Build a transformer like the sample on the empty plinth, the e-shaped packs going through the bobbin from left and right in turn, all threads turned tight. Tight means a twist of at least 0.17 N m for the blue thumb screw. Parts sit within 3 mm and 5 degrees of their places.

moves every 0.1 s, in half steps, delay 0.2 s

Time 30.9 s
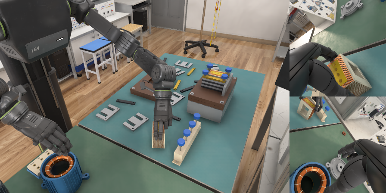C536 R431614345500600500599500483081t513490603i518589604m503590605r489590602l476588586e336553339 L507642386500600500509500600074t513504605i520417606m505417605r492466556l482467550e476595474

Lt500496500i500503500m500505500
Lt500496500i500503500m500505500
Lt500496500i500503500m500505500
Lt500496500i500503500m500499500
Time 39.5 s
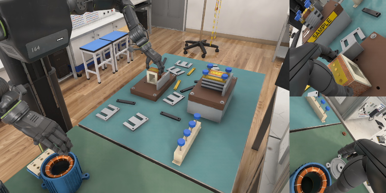C536 R432614345500600500599500483081t513490603i518589604m503590605r489590602l476588586e336553339 L507637485502600503416500554056t513494605i520425605m505425605r491464547l482465542e462564562

L499506501
hold
L497498500
hold
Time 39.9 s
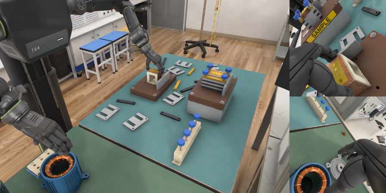C536 R432614345500600500599500483081t513490603i518589604m503590605r489590602l476588586e336553339 L507638485502600503416501554056t513494605i520425605m505426605r491464547l482465542e462565562

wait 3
L497500500t500487499i500506500m500507499
Lt500499500i500500501m500501500
Lt500501500i500499500m500499500
Lt500501500i500499500m500498500
Lt500501500i500498500m500498500
Lt500502500i500497500m500497500
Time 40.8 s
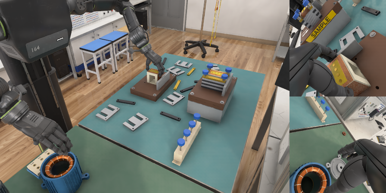C536 R431614345500600500599500483081t513490603i518589604m503590605r489590602l476588586e336553339 L507638485502600503416501554060t513497604i520424606m505424605r491464547l482465542e462566562

Lt500509500i500492500m500492500r500500502l500501502
Lt500508500i500494500m500494500r500501503l500501504
Li500497500r500502506
Lt500501500r500501503l501501505
L499496501i500500499
